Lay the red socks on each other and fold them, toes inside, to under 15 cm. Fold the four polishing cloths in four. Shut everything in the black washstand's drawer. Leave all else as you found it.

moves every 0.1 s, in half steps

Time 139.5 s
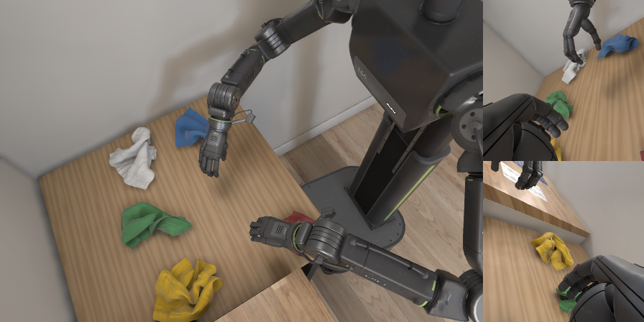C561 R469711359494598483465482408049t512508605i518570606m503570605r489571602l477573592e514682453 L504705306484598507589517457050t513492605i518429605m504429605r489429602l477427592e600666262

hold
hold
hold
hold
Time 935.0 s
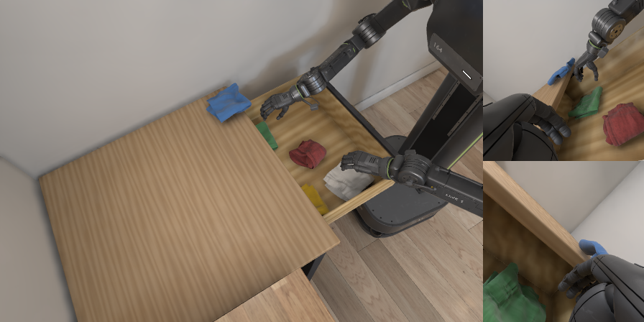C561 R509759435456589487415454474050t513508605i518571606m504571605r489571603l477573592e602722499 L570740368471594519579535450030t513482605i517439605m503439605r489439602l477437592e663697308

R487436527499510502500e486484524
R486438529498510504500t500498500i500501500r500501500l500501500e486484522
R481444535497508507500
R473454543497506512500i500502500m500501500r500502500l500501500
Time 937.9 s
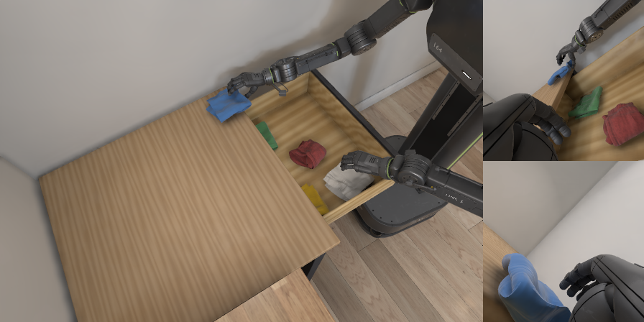C561 R478741448429569482434427483055t513506605i518574605m504573605r489574603l478572592e593721489 L570740368471594519579535450030t513482605i517439605m503439605r489439602l477437592e663697308

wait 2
R498502499
R494502498t500502500i500497500m500497500r500498500l499501499
R494502498t500504500i500495500m500495500r500496500l499498499
R496500498m500495500r500496500
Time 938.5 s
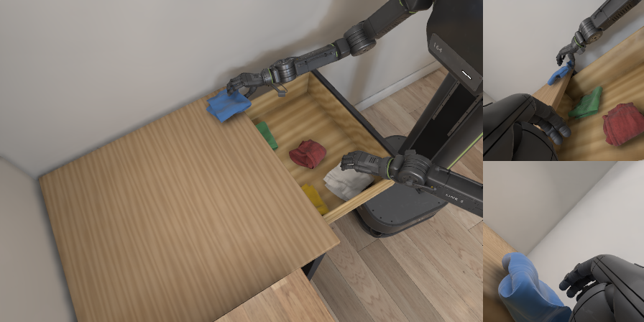C561 R477742448429569482434427483052t513507605i517572605m504571605r489572603l477572593e592721488 L570740368471594519579535450030t513482605i517439605m503439605r489439602l477437592e663697308

Rt500504500i500495500m500495500r500495500
Rt500504500i500495500m500495500r500495500l500497499
Rt500504500i500495500m500495500r500495500l500495500
Rt500504500i500495500m500495500r500495500l500494500
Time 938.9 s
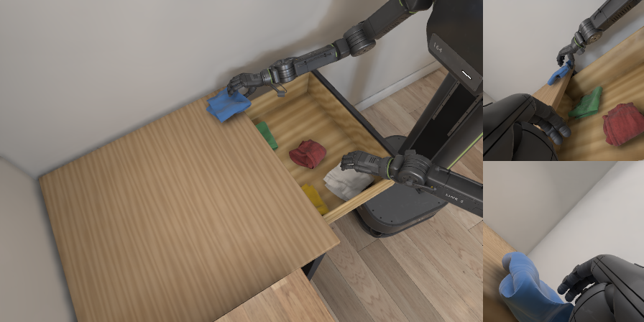C561 R477742448429569482434427483041t513512605i517566605m504565605r489566603l477567591e592721488 L570740368471594519579535450030t513482605i517439605m503439605r489439602l477437592e663697308

Rt500504500i500495500m500495500r500494500l500494500
Rt500504500i500495500m500495500r500494500l500494500
Rt500505500i500495500m500495500r500494500l500495500
Rt500505500i500495500m500495500r500494500l500495500
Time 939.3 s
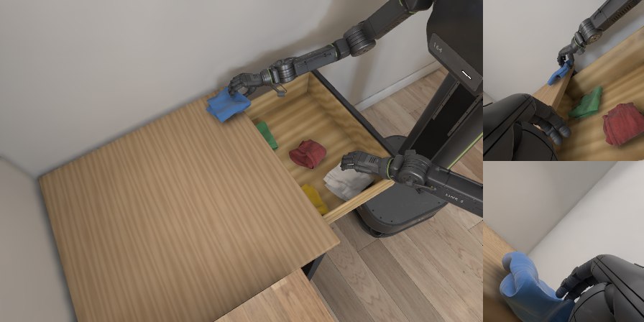C561 R477742448429569482434427483031t513516605i517560605m504559605r489560603l477560591e592721488 L570740368471594519579535450030t513482605i517439605m503439605r489439602l477437592e663697308

Rt500505500i500495500m500495500r500494500l500495500
Rt500505500i500495500m500495500r500494500l500495500
Rt499506500i500495500m500495500r500494500l500495500
Rt499506500i500495500m500495500r500494500l500495500
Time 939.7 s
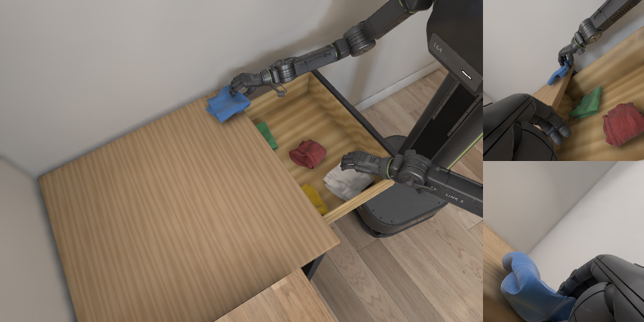C561 R477742448429569482434427483019t513522605i517554605m504553605r489552603l477554592e592721488 L570740368471594519579535450030t513482605i517439605m503439605r489439602l477437592e663697308

Rt500506500i500494500m500495500r500494499l500495500
Rt500506500i500494500m500495500r500494499l500495500
Rt500506500i500494500m500495500r500494500l500495500
Rt500506500i500494500m500495500r500495500l500495500
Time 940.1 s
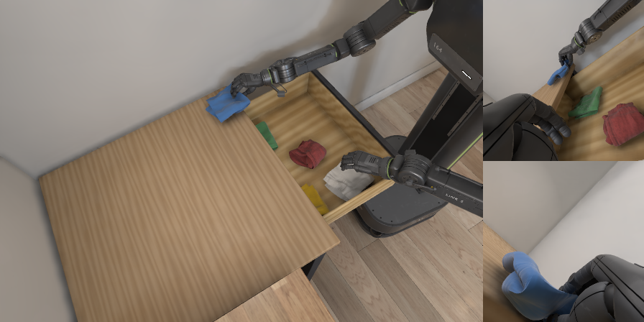C561 R477742448429569482434427483006t513529605i517547606m504547605r489545602l477548592e592721488 L570740368471594519579535450030t513482605i517439605m503439605r489439602l477437592e663697308

Rt500506500i500494500m500495500r500495500l500495500
Rt500507500i500493499m500495500r500494500l500495500
Rt500508499i500493498m500494499l500495500
Rt500509499m500494499
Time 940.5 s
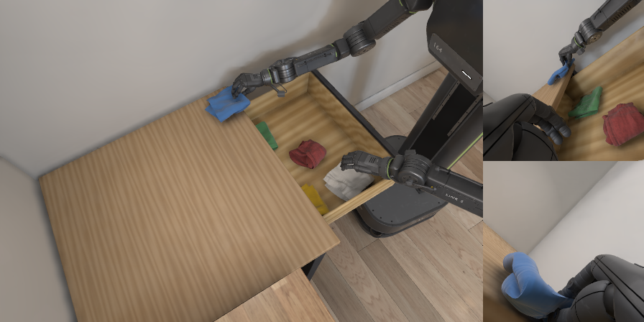C561 R477742448429569482434427483000t512531606i518543606m504543606r489539603l476542592e592721488 L570740368471594519579535450030t513482605i517439605m503439605r489439602l477437592e663697308

Rt502520493i499490496m500495497
Rt504534484i497482492m501491495l501499500
Rt506546474i496476487m501486492
Rm501486492
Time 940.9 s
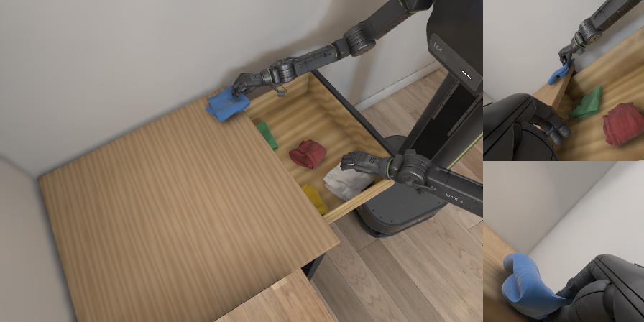C561 R477742448429569482434427483000t512533606i519543606m505543607r489538602l477540592e592721488 L570740368471594519579535450030t513482605i517439605m503439605r489439602l477437592e663697308

Rt506544475
hold
hold
R523494486
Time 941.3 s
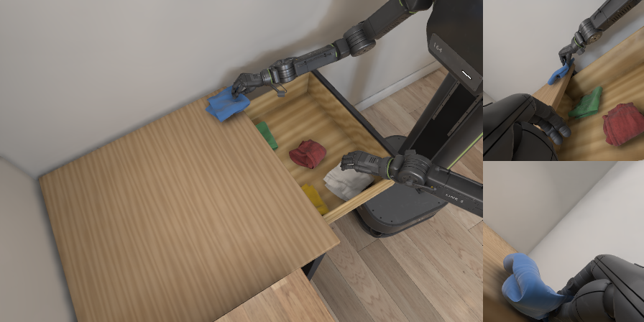C561 R477742448429569482434427483000t512534606i519543606m503542607r489538602l477540592e592721488 L570740368471594519579535450030t513482605i517439605m503439605r489439602l477437592e663697308

R545492471
R563490459
R571488454e548520500
R577490456e549518503
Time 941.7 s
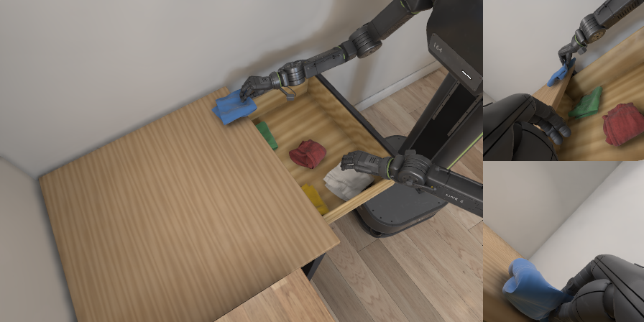C561 R486741442429569482433427483000t512534606i519544606m503542606r489538602l477540592e598724488 L570740368471594519579535450030t513482605i517439605m503439605r489439602l477437592e663697308

R580494458501500498500e549516507
R581496460502500496500e552516506
R583498463500500494500
R581504473501500492500
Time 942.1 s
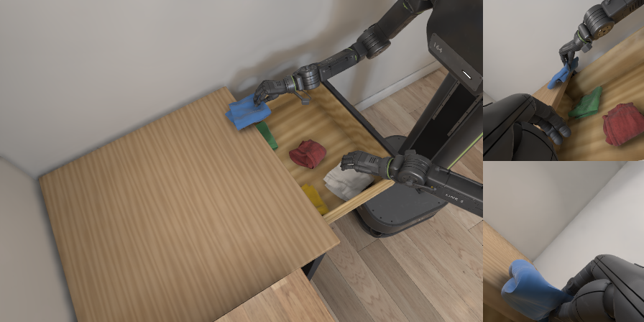C561 R499740435431570483432429483000t512534606i519544606m503542606r489538602l477540592e606726489 L570740368471594519579535450030t513482605i517439605m503439605r489439602l477437592e663697308

R579510483502500490500
R575514492503500488500
R571516495503500488500
R560524501503500488500
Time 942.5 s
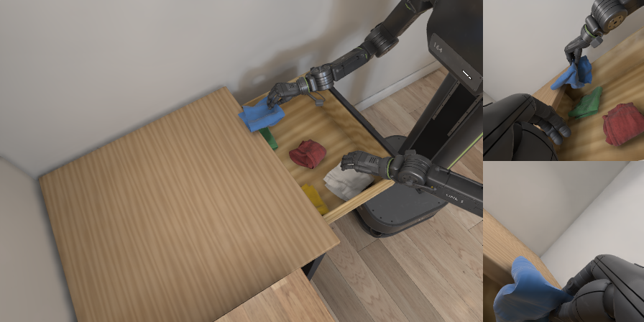C561 R511743434435575484428433482000t512534606i519544606m503542606r489538602l477540592e614727492 L570740368471594519579535450030t513482605i517439605m503439605r489439602l477437592e663697308

R545530506503500488500
R535536510503502488500
R528536511503502488500
R518526508502502490500
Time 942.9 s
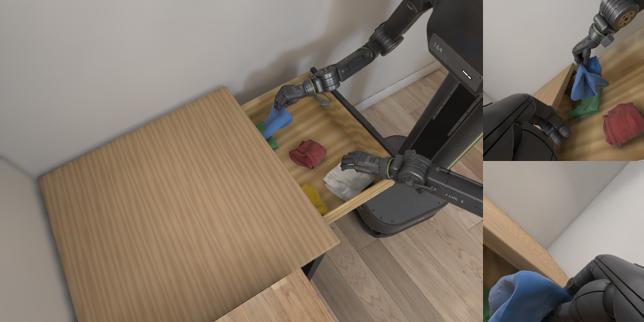C561 R516748435440579486423438482000t512534606i519544606m503542606r489538602l477540592e618728493 L570740368471594519579535450030t513482605i517439605m503439605r489439602l477437592e663697308

R511514505
hold
hold
hold
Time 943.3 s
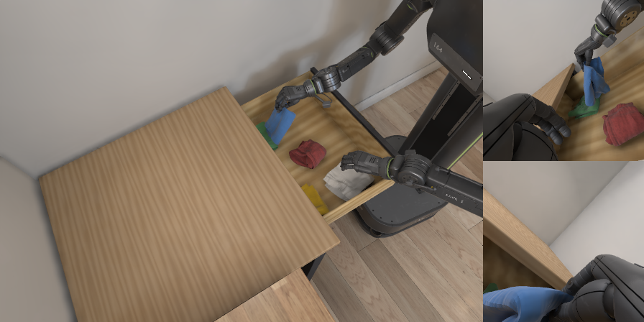C561 R517750435442580486422440482000t512534606i519544606m503542606r489538602l477540592e619727494 L570740368471594519579535450030t513482605i517439605m503439605r489439602l477437592e663697308

hold
hold
hold
hold
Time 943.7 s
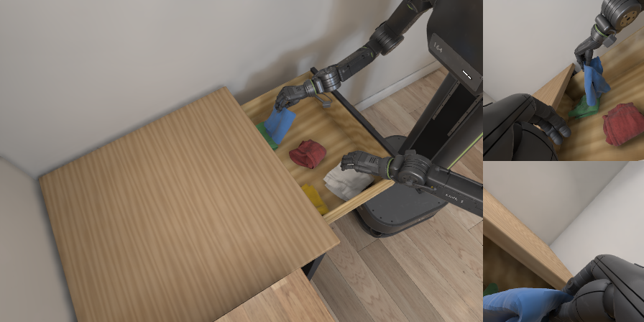C561 R517750435442580486422440482000t512534606i519544606m503542606r489538602l477540592e619727494 L570740368471594519579535450030t513482605i517439605m503439605r489439602l477437592e663697308

hold
hold
hold
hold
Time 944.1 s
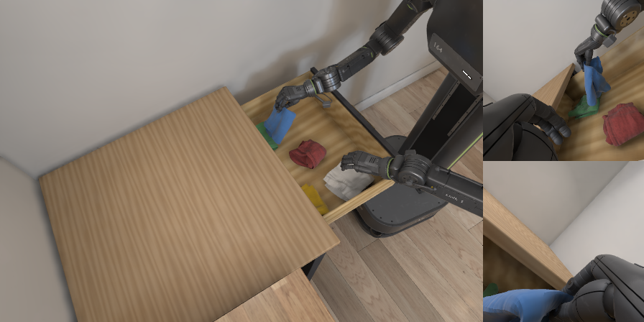C561 R517750435442580486422440482000t512534606i519544606m503542606r489538602l477540592e619727494 L570740368471594519579535450030t513482605i517439605m503439605r489439602l477437592e663697308

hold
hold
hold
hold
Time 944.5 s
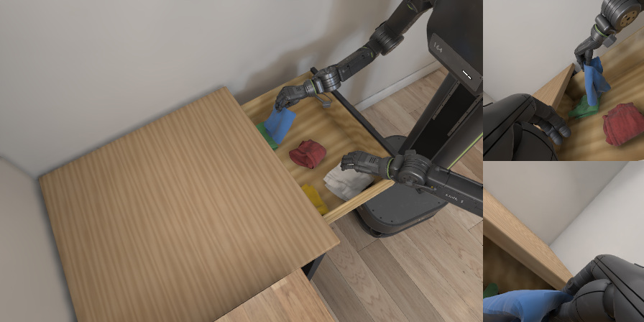C561 R517750435442580486422440482000t512534606i519544606m503542606r489538602l477540592e619727494 L570740368471594519579535450030t513482605i517439605m503439605r489439602l477437592e663697308

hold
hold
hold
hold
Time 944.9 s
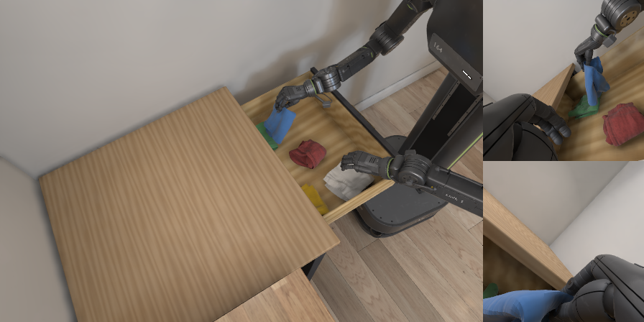C561 R517750435442580486422440482000t512534606i519544606m503542606r489538602l477540592e619727494 L570740368471594519579535450030t513482605i517439605m503439605r489439602l477437592e663697308

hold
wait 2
R485502494498498504500
R469504485500496506500
R455504479499494508500
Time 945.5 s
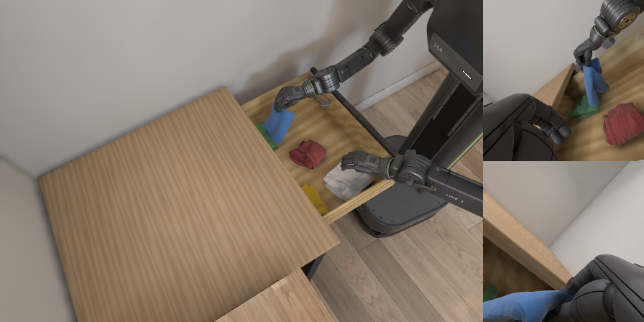C561 R516750435441580486423439481000t512534606i519544606m503542606r489538602l477540592e618728492 L570740368471594519579535450030t513482605i517439605m503439605r489439602l477437592e663697308

R453506476499494508500
R469512485
R489520495500496500500
R503524503e494498504
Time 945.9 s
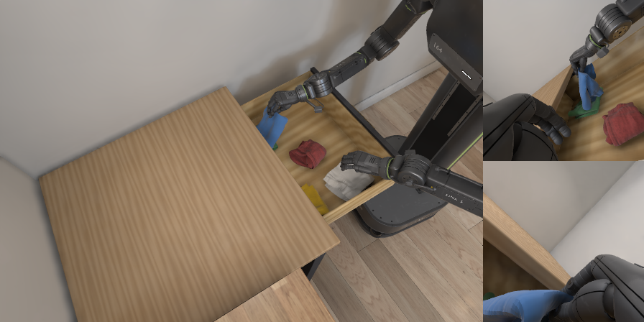C561 R509752431439577484425437479000t512534606i519544606m503542606r489538602l477540592e614728488 L570740368471594519579535450030t513482605i517439605m503439605r489439602l477437592e663697308

R512528507500496494500e496496514
R524536514504496486500e499490530
R538542522507496479500e499486545
R549546529509496473500e499480556
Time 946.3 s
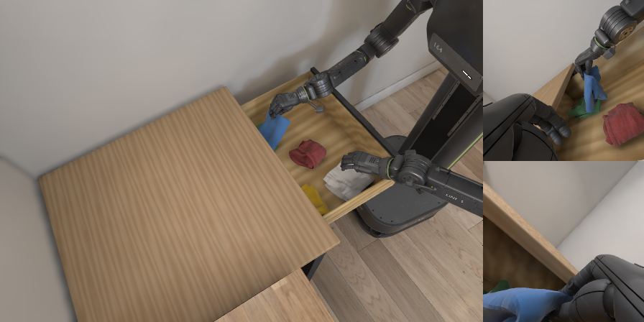C561 R512757433444581484422442477000t512534606i519544606m503542606r489538602l477540592e614727492 L570740368471594519579535450030t513482605i517439605m503439605r489439602l477437592e663697308

R553548533508498471500e497478559
R555548534509498467500e493474560
R557548534511498463500
R559548535512496462500
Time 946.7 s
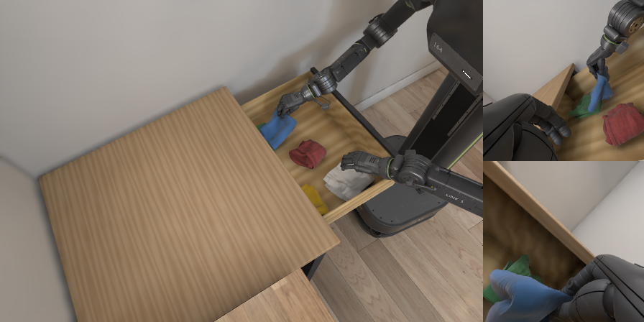C561 R521765438458590487414457473000t512535606i519544606m503542606r489538602l477540592e613723501 L570740368471594519579535450030t513482605i517439605m503439605r489439602l477437592e663697308

R560548533512496460500
R555542529512496466500
R548534526510498470500
R543526522509498473500
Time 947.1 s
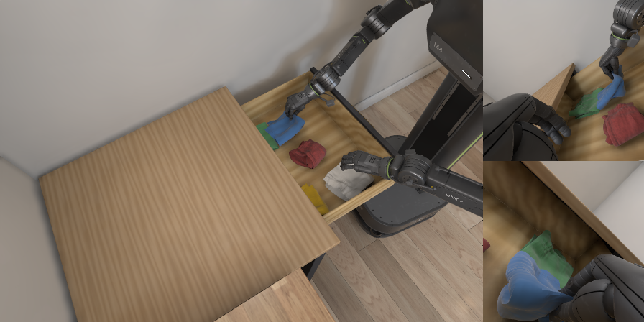C561 R530773443477597493408476469000t512535606i519544606m503542607r489538602l477540592e612719508 L570740368471594519579535450030t513482605i517439605m503439605r489439602l477437592e663697308

R539522521508498475500
R537522520507498477500
R535522519507498479500
R527516513504498484500
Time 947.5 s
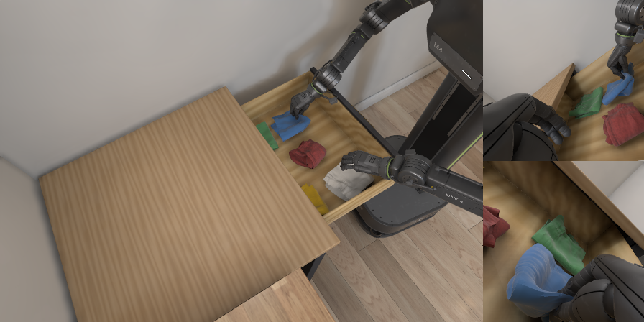C561 R536776446488599496406487468000t512535606i519544606m503542607r489538602l477540592e610717512 L570740368471594519579535450030t513482605i517439605m503439605r489439602l477437592e663697308

R516508509504498491500
hold
hold
hold
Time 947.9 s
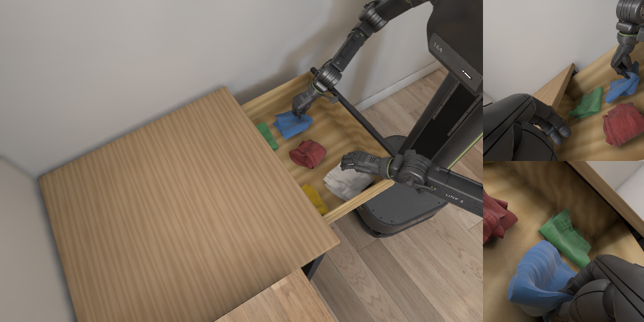C561 R539778448494600498406493467000t512535606i519544606m503542607r489538602l477540592e610716513 L570740368471594519579535450030t513482605i517439605m503439605r489439602l477437592e663697308

Rt506541476r500501500
Rt504527487i498486494m501497497r499508501l497507502
Rt501500498i499509500m500516500r497524503l497520503
R502494501t500477500i498522500m501525500r498532501l500530501
R503474499t500470499i495528499m501527498r501524499l502526499
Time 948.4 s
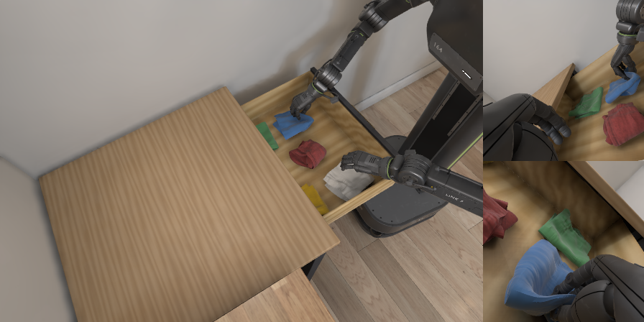C561 R539778448494600498406493467006t513534605i521551606m503555607r487558605l474558595e610716513 L570740368471594519579535450030t513482605i517439605m503439605r489439602l477437592e663697308

R503452499t500468499m501517499r502515497l503516497
R502436501t500484499i498512499m500508499r503507498l502507498
R502432501t499495500i499504500r501504499
R502448501t499500500l500504499
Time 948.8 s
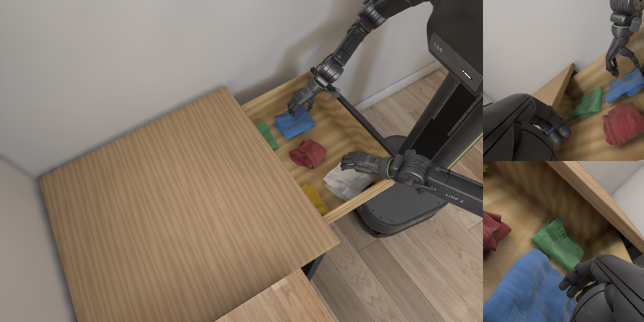C561 R539769447493600498406493467055t513505605i518573605m503572605r489573602l477572593e609714515 L570740368471594519579535450030t513482605i517439605m503439605r489439602l477437592e663697308

R502468501
hold
hold
hold
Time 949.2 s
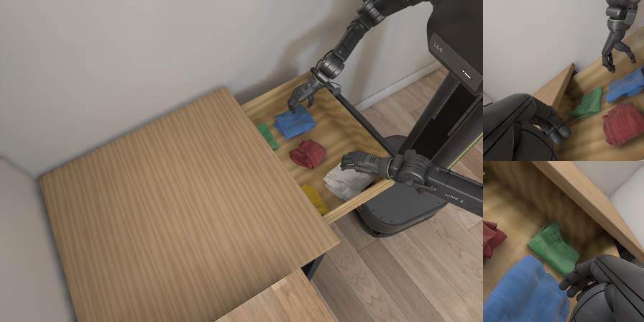C561 R539765447494600498406493467054t512506605i518573606m503572605r489573602l477575592e608713517 L570740368471594519579535450030t513482605i517439605m503439605r489439602l477437592e663697308

hold
R507478499495502511500t500503500i500499500m500497500r500497500l500498500
R512456496493502523500t500505500i500496500m500495500r500495500l500496500
R519436495489504532500m500495500r500495500l500496500e542498518
